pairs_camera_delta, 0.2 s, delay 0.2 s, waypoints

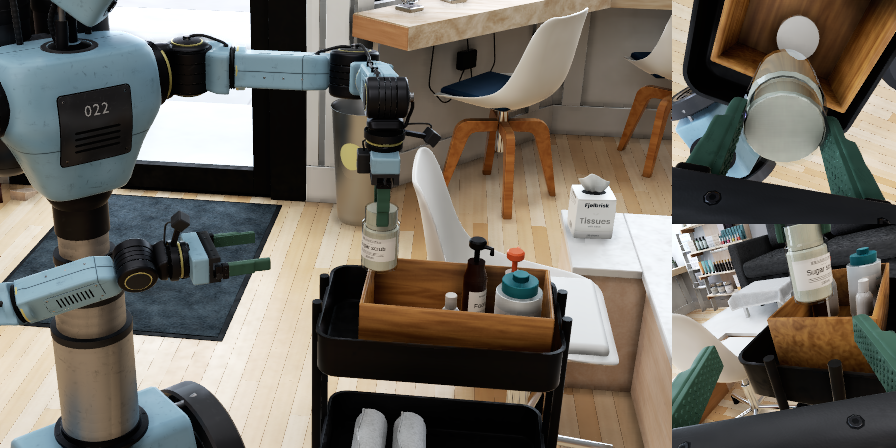R -140 46 1790, 95 -11 29, 31 40 -86, 100. L 79 -22 1788, -2 90 43, 3 43 -90, 55. Camera 1683, 1 -91 -42

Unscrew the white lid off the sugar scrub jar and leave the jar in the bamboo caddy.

R: position x=+1 y=+0 z=+0 rotation rx=-0.5 ry=-0.6 rz=-0.1 | L: position x=+92 y=+5 z=+7 rotation rx=-0.1 ry=+0.2 rz=-0.4 grip=-10
